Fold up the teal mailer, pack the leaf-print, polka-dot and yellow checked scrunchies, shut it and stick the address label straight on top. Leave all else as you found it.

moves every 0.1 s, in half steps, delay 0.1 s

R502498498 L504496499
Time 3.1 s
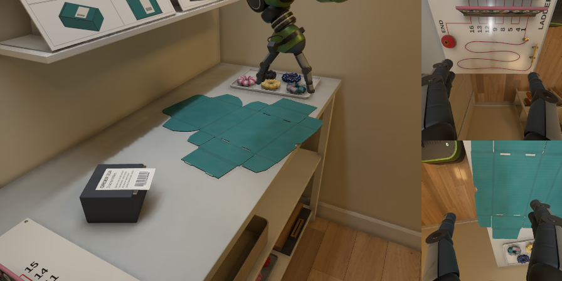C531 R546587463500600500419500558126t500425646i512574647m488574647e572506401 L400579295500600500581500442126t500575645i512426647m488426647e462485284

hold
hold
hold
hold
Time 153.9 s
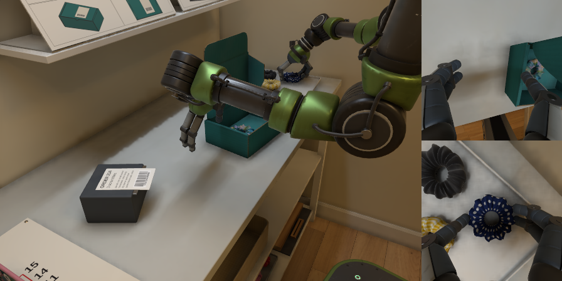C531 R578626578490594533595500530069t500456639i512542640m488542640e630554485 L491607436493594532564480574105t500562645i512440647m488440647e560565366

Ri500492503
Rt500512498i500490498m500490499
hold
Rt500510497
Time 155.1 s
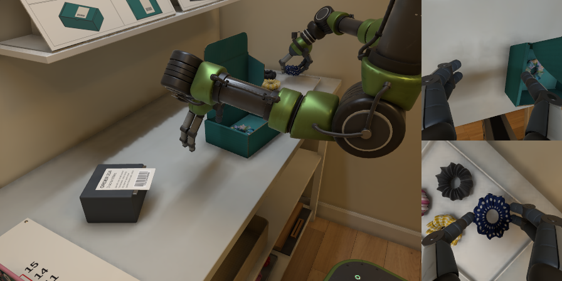C531 R578616577487590541595500530059t500462641i512538643m488538643e632557480 L491607436493595532564480574105t500562645i512440647m488440647e560565366

R481464368504500499500
R479472352
R476478345500500498500m500494499
R477480344500500498500
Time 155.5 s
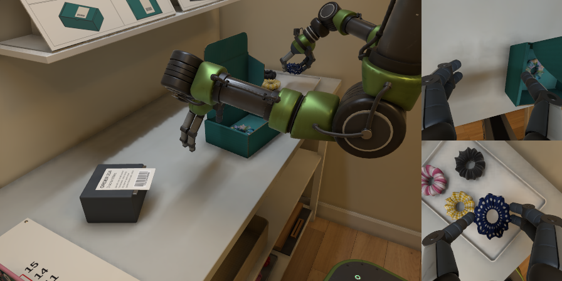C531 R575610559487589544595499530057t500463641i512537643m488537643e636563464 L491607436493594532564480574105t500562645i512440647m488440647e560565366

R475484343500500498500i500495499
R475484343500500498500
R473486343500502498500
R468486344498502498500m500496499
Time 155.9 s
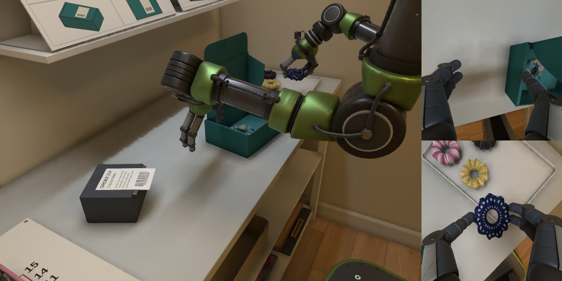C531 R571607535489589544595497530056t500463641i512536642m488536642e643566447 L491607436493594532564480574105t500562645i512440647m488440647e560565366

R464486346498502498500
R458488347498502498500
R451488350498502498500t500505499m500496499
R441488355498504498500
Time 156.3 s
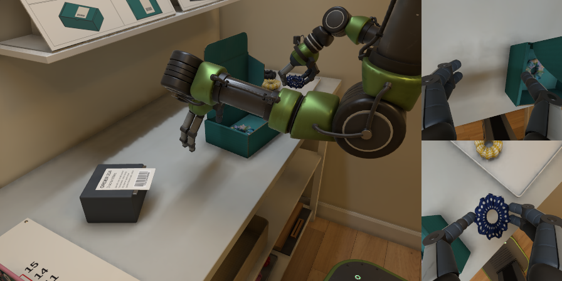C531 R565605512491589544596496528055t500464641i512536642m488536642e651566437 L491607436493594532564480574105t500562645i512440647m488440647e560565366

R427488363496504497500i500496499
R410486373496506497500m500496499
R394488387495508495500
R380486403495508495500
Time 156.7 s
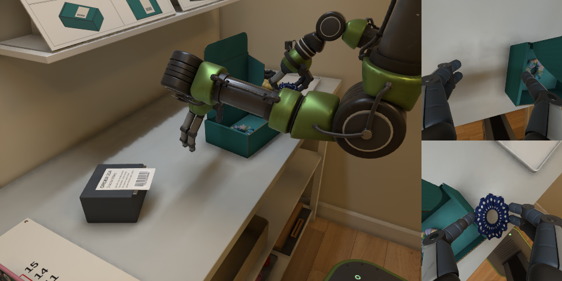C531 R553604492494590543596494526054t500464641i512535642m488535642e654566438 L491607436493594532564480574105t500562645i512440647m488440647e560565366

R368484430495508495500
R367486454493508495500
R392508476m500497499
R427534488
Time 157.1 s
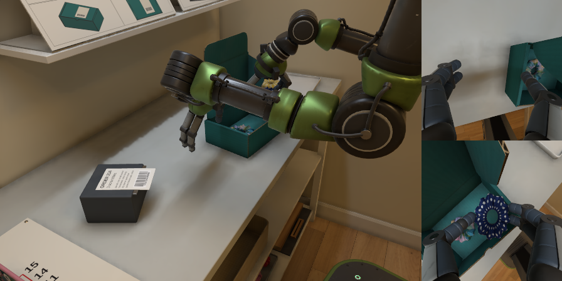C531 R534602481499591541597492522054t500464641i512535642m488535642e638566444 L490607436493594532564480574105t500562645i512440647m488440647e560565366

R464562497
R486578500
R498588500t500504499
R502588500
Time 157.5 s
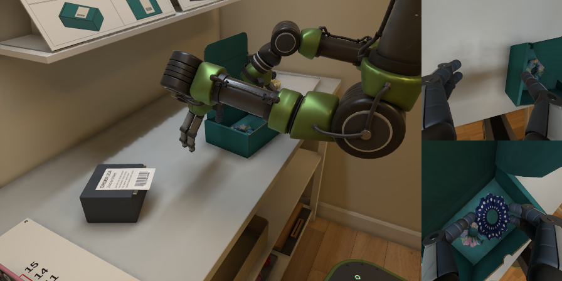C531 R527611480500592540597491521053t500465641i512535642m488535641e629564445 L490607436493594532564480574105t500562645i512440647m488440647e560565366

R502578500500500500500
R502562500i500496499
R502540500t500504499
hold
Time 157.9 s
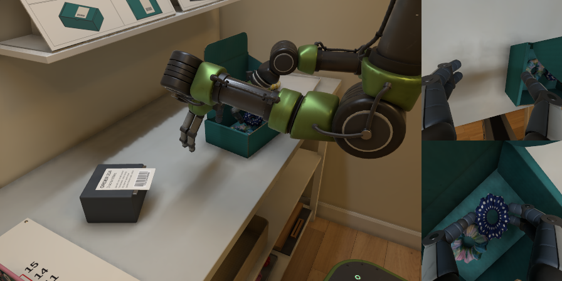C531 R527623480500592540597491521053t500465641i512535642m488535641e629564445 L490607436493594532564480574105t500562645i512440647m488440647e560565366

Rm500497499
hold
R502500498
hold
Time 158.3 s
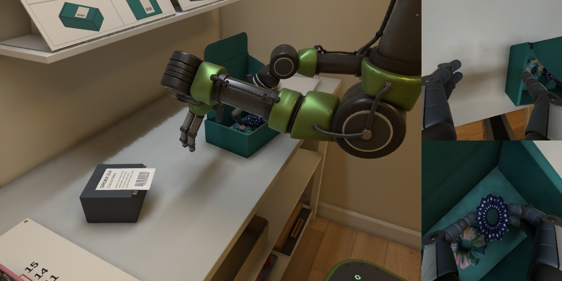C531 R527624480500592540597491521052t500465640i512535642m488535641e629564445 L491607436493594532564480574105t500562645i512440647m488440647e560565366

hold
hold
Rt500504499i500497499
Rt500502499i500498499m500499499
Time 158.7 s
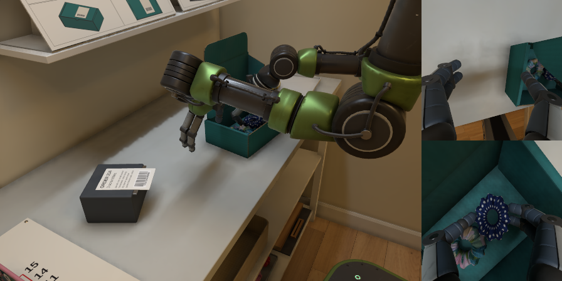C531 R527624480500592540597491521052t500465640i512535641m488534641e629564445 L490607436493594532564480574105t500562645i512440647m488440647e560565366

Rt500499500i500500501m500500501
R502496500t500498503i500501503m500501503
Rt500497505i500503505m500503505
R502494500t500497505i500504504m500504505
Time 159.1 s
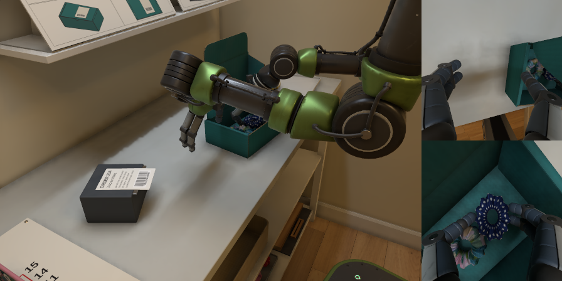C531 R527624480500592540597491521055t500464642i512536643m488536642e629564445 L490607436493594532564480574105t500562645i512440647m488440647e560565366

Rt500493503i500507503m500507504
R502490500t500492502i500507502m500508502
R502484498t500492501i500507501m500507501
R502464498t500494500i500505500m500505500
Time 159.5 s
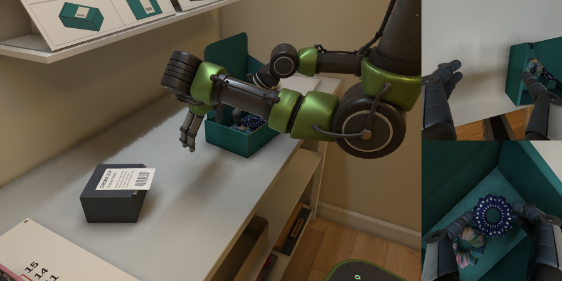C531 R527623480500592540597491521070t500456646i512543647m488543647e629564445 L490607436493594532564480574105t500562645i512440647m488440647e560565366

R502434498
R502404500
R502386500
R511378508500498502500t500498500i500502500m500503500
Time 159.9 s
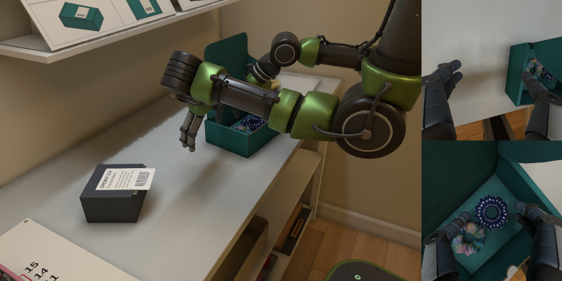C531 R527614480500592540597491521078t500452646i512547647m488547647e629565445 L490607436493594532564480574105t500562645i512440647m488440647e560565366

R530374520501498506500
R546372536501496508500t500498500i500502500m500502500
R556372548503494510500
R559374558502494512500
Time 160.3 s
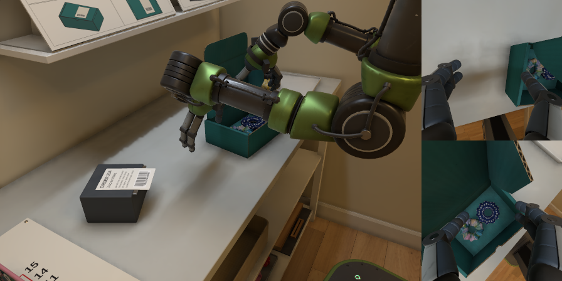C531 R530595483496592540597494522081t500450646i512548647m488549647e631565445 L490607436493594532564480574105t500562645i512440647m488440647e560565366

R559380568502492512500
R558394582504494513500
R557416600505492511500
R553448616507494507500
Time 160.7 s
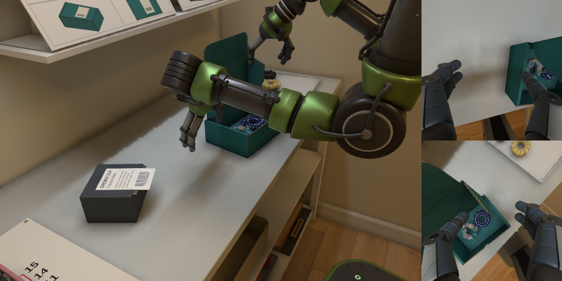C531 R539577494488591541597501526082t500450646i512549647m488549647e634565447 L491607436493594532564480574105t500562645i512440647m488440647e560565366

R550482628507494505500
R543514633508494503500
R537538634
R533554633506496503500
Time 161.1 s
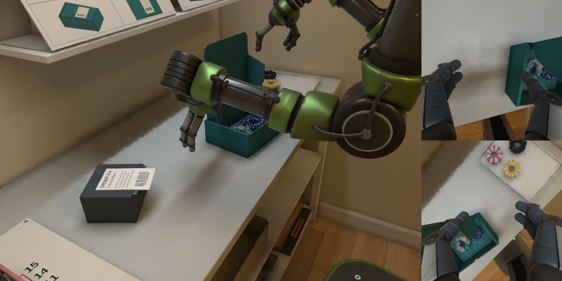C531 R546574513484589543595503530082t500450646i512549647m488549647e634565450 L490607436493594532564480574105t500562645i512440647m488440647e560565366

R529564631506496501500
R527572629508496501500
R525574626
R523576626508496501500
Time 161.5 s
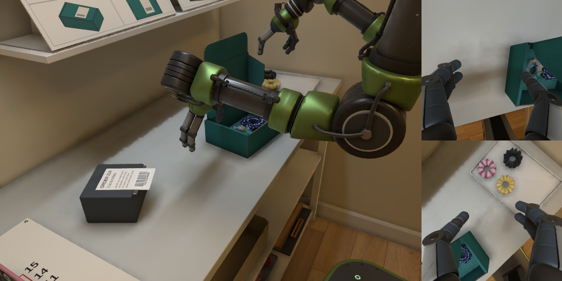C531 R550584533483588545595502532082t500450646i512549647m488549647e633564454 L491607436493594532564480574105t500562645i512440647m488440647e560565366

R522578624
R520578622508496499500
R519576618
R518564595506498499500
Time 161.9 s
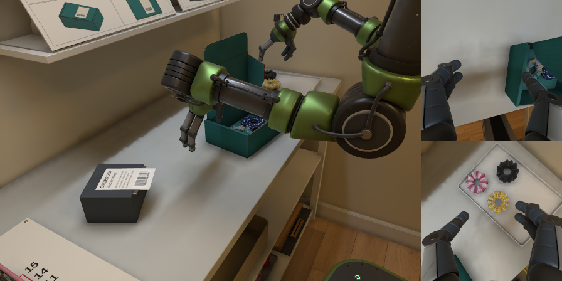C531 R553596552482586547594501534082t500450646i512549647m488549647e631563462 L491607436493594532564480574105t500562645i512440647m488440647e560565366

R512540562
hold
R503504508
hold
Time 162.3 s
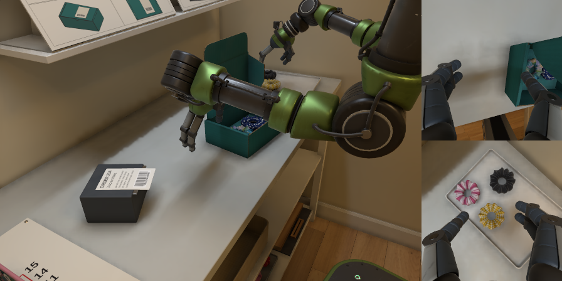C531 R555603563482585549594500534082t500450646i512549647m488549647e629561469 L491607436493594532564480574105t500562645i512440647m488440647e560565366

hold
hold
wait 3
R501498496
hold
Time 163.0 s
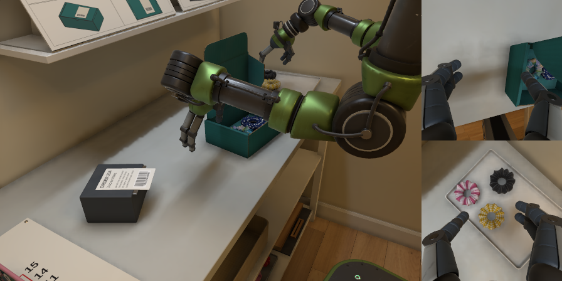C531 R555603563482585549594500534082t500450646i512549647m488549647e629561469 L491607436493594532564480574105t500562645i512440647m488440647e560565366

hold
hold
hold
R499532496490500497500t500502500i500499500m500499500
R497566494481500493500t500506500i500496500m500496500
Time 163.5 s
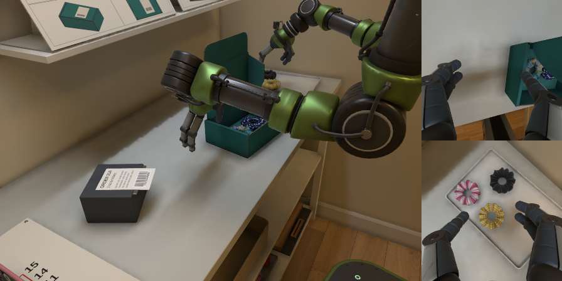C531 R555603562482585549594500534082t500450646i512549647m488549647e629561469 L491607436493594532564480574105t500562645i512440647m488440647e560565366

R495592493477500491500t500502500i500498500m500499500
R497596496481500493500t500499500i500501500
R499584496i500502500
R501570496
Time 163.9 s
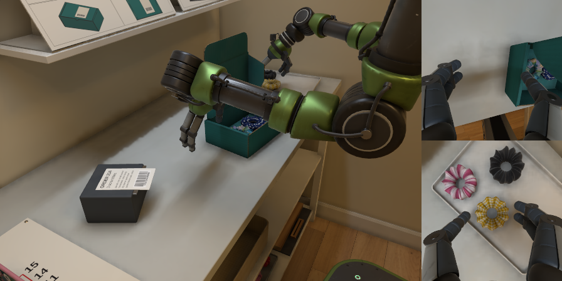C531 R554616562486591540594500534078t500452646i512547647m488547647e626559472 L491607436493594532564480574105t500562645i512440647m488440647e560565366

R501548496498500500500
R503532496t500504500i500496500m500497500
R500518498t500511490i500489490m500489489
R500510498t500511489m500489489
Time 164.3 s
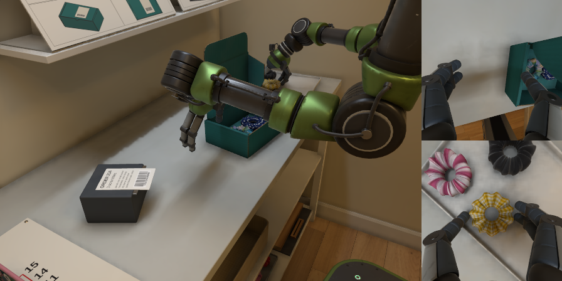C531 R554624561486591538594500534077t500453646i512547647m488547647e625558474 L491607436493594532564480574105t500562645i512440647m488440647e560565366

R500510498t500509491i500492493m500489488
R500506500t500506504i500497504m500498505
Rt500509506i500495506m500496507
Rt500512505i500492505m500493507
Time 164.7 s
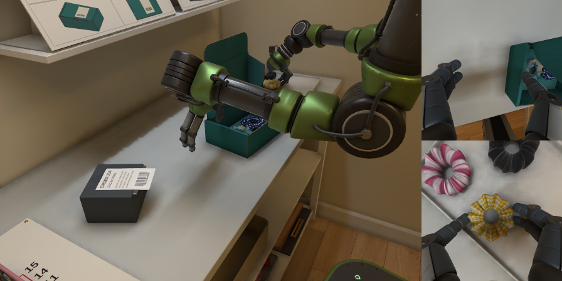C531 R554626561486591538594500534070t500456640i512543641m488542640e625558475 L491607436493594532564480574105t500562645i512440647m488440647e560565366

Ri500491502
Rt500512498i500489498m500491499
R502508500
Rm500491499
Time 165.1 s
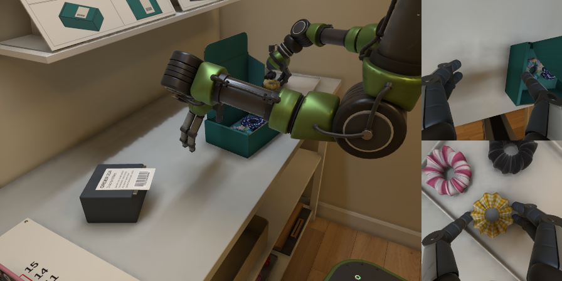C531 R554625561487591539594499534065t500459643i512542644m488542643e625558475 L491607436493594532564480574105t500562645i512440647m488440647e560565366

Rt500509498
hold
hold
R500480498505500505500
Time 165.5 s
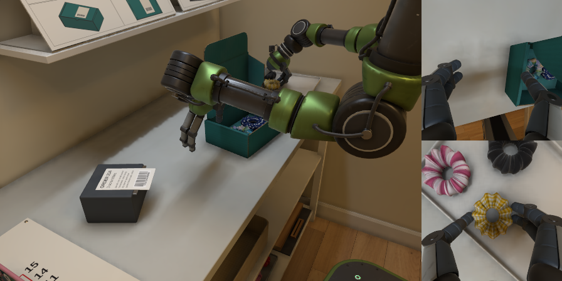C531 R554625561487591539594499534062t500461642i512540643m488541642e625558475 L491607436493594532564480574105t500562645i512440647m488440647e560565366

R501452496513500508500
R501426496519500509500
R504416488521498509500
R511426451515496506500
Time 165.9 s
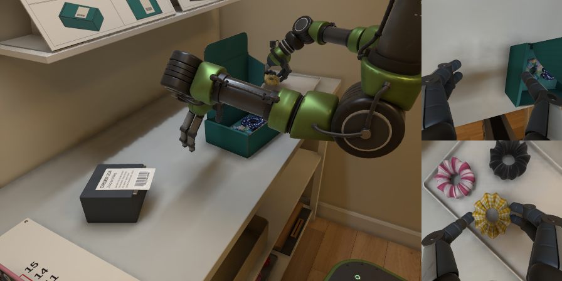C531 R554619561484588544594500534059t500462642i512538643m488538643e626559472 L490607436493595532564480574105t500562645i512440647m488440647e560565366

R516442407509492505500
R519460371504488503500
R520468353500486502500
R518474347498486502500
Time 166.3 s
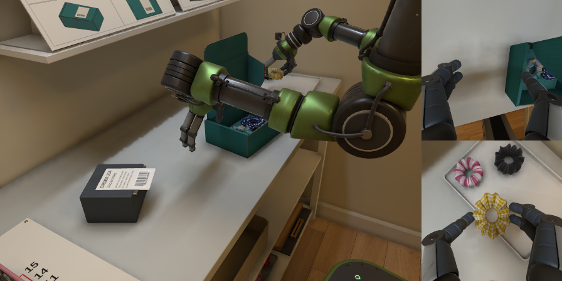C531 R555610548480585548592500538057t500463641i512537643m488537643e633563460 L491607436493594532564480574105t500562645i512440647m488440647e560565366

R517478345498486502500
R513480344498486502500
R507482344498486502500i500495499m500496499
R497484344498486500500
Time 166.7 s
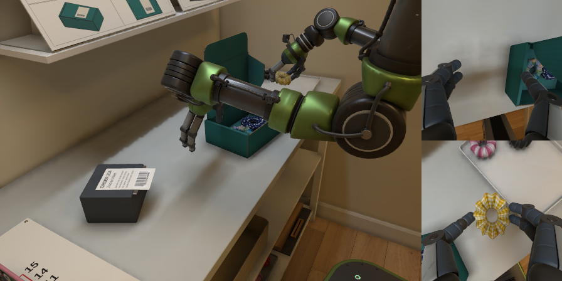C531 R557606525476586546589501545056t500463641i512537643m488536643e643566445 L491607436493594532564480574105t500562645i512440647m488440647e560565366

R484484347496488499500
R465486352496488499500
R446486358496490497500i500496499
R427488367494490497500t500505499
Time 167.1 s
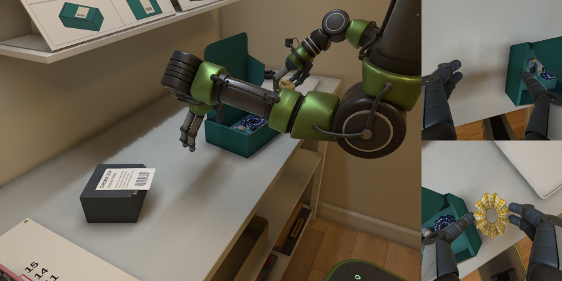C531 R554604502474586543586501550055t500464641i512536643m488536643e653566437 L491607436493594532564480574105t500562645i512440647m488440647e560565366

R410488375494490497500
R396486387494492497500m500497499
R385486398495492495500i500496499
R378484413495492495500
